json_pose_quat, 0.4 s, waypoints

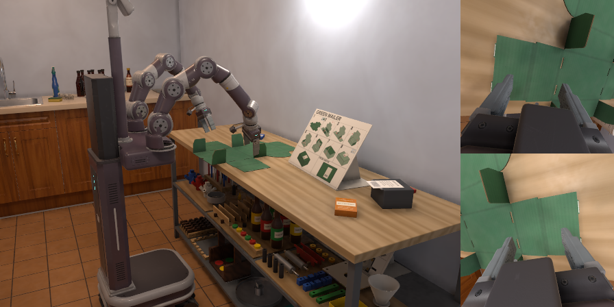R 499 -230 98, 25 35 -90, -1 -93 -36, 80. L 502 232 98, 26 -34 -90, -1 -94 35, 80. Base. Camera -478 -1796 602, 46 84 -28, 88 -48 -1
{"right": {"position": [0.499, -0.230, 0.098], "rotation": [0.182, -0.975, 0.028, -0.122], "gripper": 0.080}, "left": {"position": [0.502, 0.232, 0.098], "rotation": [0.178, 0.975, 0.019, 0.128], "gripper": 0.080}, "base": [0.000, 0.000, 0.000]}

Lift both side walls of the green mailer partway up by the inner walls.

{"right": {"position": [0.498, -0.266, 0.060], "rotation": [0.212, -0.962, 0.040, -0.166]}, "left": {"position": [0.500, 0.268, 0.060], "rotation": [0.208, 0.963, 0.032, 0.169]}}
